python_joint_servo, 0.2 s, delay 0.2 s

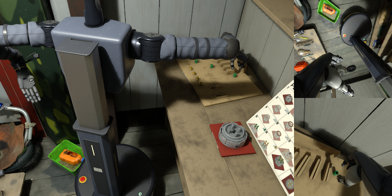R joints 75 70 -98 73 -128 64 -86, 522 -634 882, 0 1 -100, 26 -97 -1, 17, tips 15 24 124, 15 69 126, 6 43 74, -10 40 66, -21 39 60. L joints 75 122 -126 118 105 -81 37, 11 376 912, -63 -77 -9, -1 -11 99, 96, tips 15 12 123, 21 -106 124, 4 -106 125, -13 -107 122, -28 -104 102. Torso joints 732. Base. Camera -802 -437 1798, 70 19 -69, 25 -97 -1
right.servo_j([1.315, 1.229, -1.718, 1.268, -2.236, 1.124, -1.494])
right.gripper.move(0.017)
right.move_thumb(0.015, 0.024, 0.124)
right.move_index(0.015, 0.069, 0.126)
right.move_middle(0.006, 0.043, 0.074)
right.move_ring(-0.010, 0.040, 0.066)
right.move_little(-0.021, 0.039, 0.060)
left.servo_j([1.315, 2.135, -2.203, 2.064, 1.841, -1.420, 0.647])
left.gripper.move(0.096)
left.move_thumb(0.015, 0.012, 0.123)
left.move_index(0.021, -0.106, 0.124)
left.move_middle(0.004, -0.106, 0.125)
left.move_ring(-0.013, -0.107, 0.122)
left.move_little(-0.028, -0.104, 0.102)
torso.move(0.732)
base.move(0.000, 0.000, 0.000)

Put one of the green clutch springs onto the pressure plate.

right.servo_j([1.257, 1.201, -1.732, 1.234, -2.261, 1.069, -1.443])
right.move_index(0.014, 0.069, 0.125)
right.move_middle(0.007, 0.043, 0.074)
right.move_little(-0.021, 0.039, 0.059)
